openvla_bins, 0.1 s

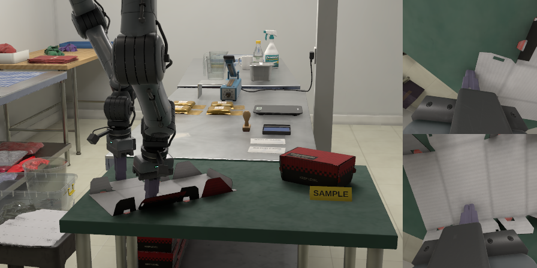R -134 168 1539, -11 89 44, 87 -13 47, 0. L -240 125 1731, 0 96 27, 49 24 -84, 0. Base. Camera 551, -1 -97 -24

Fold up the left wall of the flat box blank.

128 128 128 128 128 128 14 128 123 126 128 128 128 0 128 128 128
